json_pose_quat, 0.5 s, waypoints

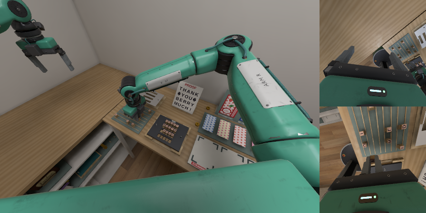R 475 70 83, 0 0 -100, 80 -59 0, 13. L 644 413 298, 0 0 -100, 0 -100 0, 110. Camera 133 -7 563, 64 -8 -76, -12 -99 0
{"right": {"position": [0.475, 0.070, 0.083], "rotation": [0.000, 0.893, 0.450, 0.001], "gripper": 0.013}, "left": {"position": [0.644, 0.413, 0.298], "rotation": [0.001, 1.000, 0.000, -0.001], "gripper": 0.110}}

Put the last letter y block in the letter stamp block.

{"right": {"position": [0.424, -0.034, 0.078], "rotation": [0.000, 0.893, 0.449, -0.001], "gripper": 0.008}, "left": {"rotation": [0.000, 1.000, 0.000, -0.001]}}
